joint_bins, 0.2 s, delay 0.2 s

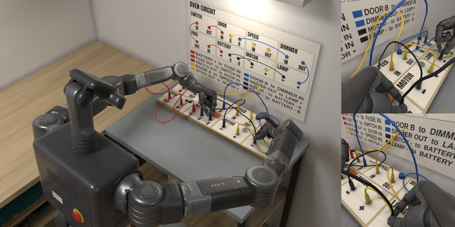R joints 88 37 -89 53 126 -49 -9, 662 -191 62, -18 51 -84, 94 34 0, 0, tips 19 37 126, 17 54 125, 7 44 67, -10 41 59, -22 41 54. L joints 86 15 -83 35 124 -58 -13, 663 42 60, -34 -48 -81, -85 53 4, 0, tips 16 -36 125, 16 -54 126, 6 -44 67, -10 -41 60, -21 -41 54. Torso joints 223. Base. Camera -384 -746 1186, 54 53 -65, 67 -74 -5

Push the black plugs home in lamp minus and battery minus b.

131 130 128 131 127 127 131 0 128 127 129 127 129 128 128 128 128 128 128 128 128 128 128 130 129 128 131 127 128 131 0 129 130 129 128 126 128 128 128 129 129 128 128 128 128 128 128 128 128 128
